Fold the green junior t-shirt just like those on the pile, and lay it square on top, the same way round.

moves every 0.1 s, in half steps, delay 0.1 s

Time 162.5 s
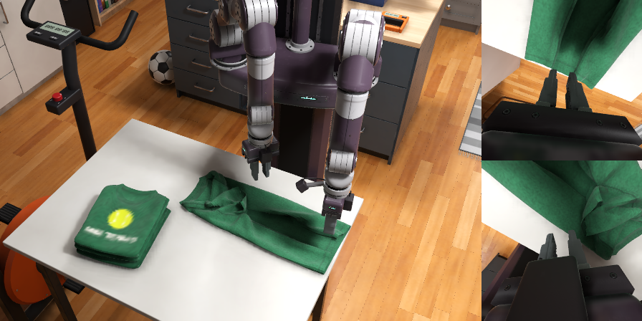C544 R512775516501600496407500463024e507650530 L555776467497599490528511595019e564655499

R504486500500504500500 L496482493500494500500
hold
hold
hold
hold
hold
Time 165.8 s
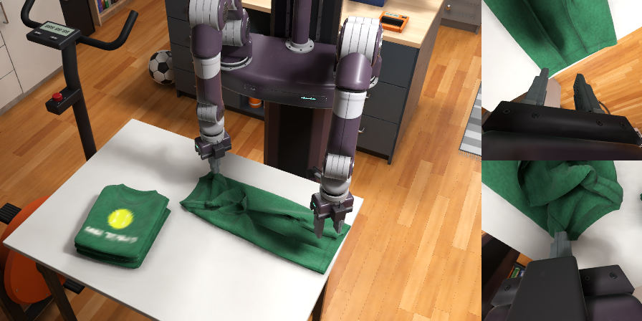C544 R477780526500600501412500453000e478653535 L552773461499600495595503531044e563655498

R497522511e495524507 L500500500499520498500e501502497
R494526515e493528508 L501498497499526498500e499500498
R494528517e494530515 L498498497499526498500e503502496
R496526521e496528521 L498498497500526500500e501502497
R497524527e497526524 L499498498502526499500e499502498
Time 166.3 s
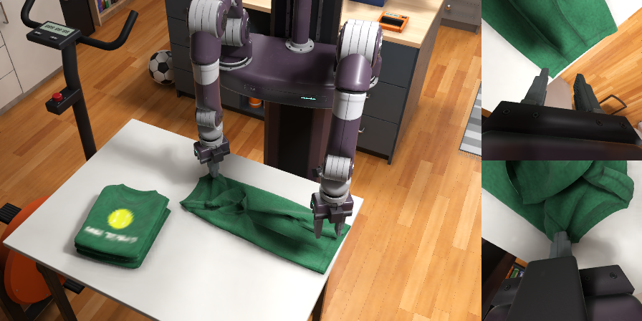C544 R476787529500600501412501453000e478660538 L552773460499600495599502511044e562656497

R499524530e498524526 L499498498502524499500e501504497
R499524530e498524526 L497500499501526497500e501504497
R498522529e497522524 L498500497499530498500e497502499
R499518523e498518517 L498498497499526498500
R500512516e498514513 L499498498500518500500e497504499
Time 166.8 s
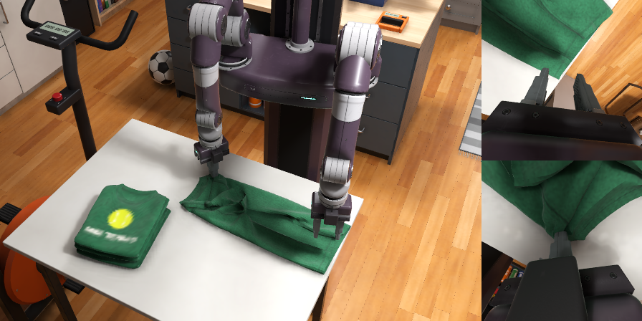C544 R475793536500600500412500453000e477667545 L551773459499600496599500486044e562657497

R499506510e498506505 L500498500500510500500
R500500504e499502498
hold
L499498503
Re502502512 Le500500500
